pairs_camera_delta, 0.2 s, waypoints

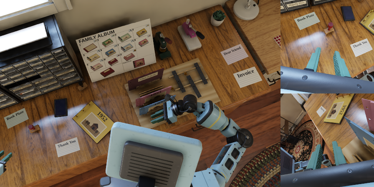R 69 131 1293, -83 40 40, 0 -70 71, 26. L -652 295 1211, 15 -31 94, 97 22 -8, 32. Base. Camera 1435, 0 -32 -95

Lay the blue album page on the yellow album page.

R: position x=+43 y=-31 z=+4 rotation rx=+4.0 ry=-2.4 rz=-2.4 | L: position x=+0 y=+0 z=+0 | base forward=+0 left=+0 turn_left=+0.0
